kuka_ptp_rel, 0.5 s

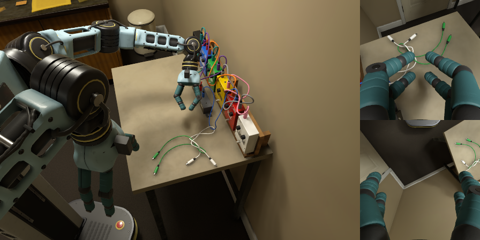R joints 123 21 -92 92 121 -98 -18, 411 -31 445, 0 0 -100, 0 100 0, 112, tips 19 -66 131, 19 66 131, -19 66 131, -19 -66 131. L joints 28 66 -34 61 -60 87 163, 447 420 138, 8 -74 -67, -100 -8 -2, 15, tips 19 15 131, 19 -15 131, -19 -15 131, -19 15 131. Torso joints 757. Base. Camera 601 -224 888, -17 60 -78, 97 23 -4

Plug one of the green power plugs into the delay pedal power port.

R: PTP_REL {A1 0.05, A2 -0.05, A3 0.03, A4 0.05, A5 0.03, A6 0.01, A7 0.11}
L: PTP_REL {A1 15.14, A2 -10.23, A3 -10.63, A4 -0.32, A5 -19.59, A6 10.79, A7 -13.85}
L: GRIP(15.1)
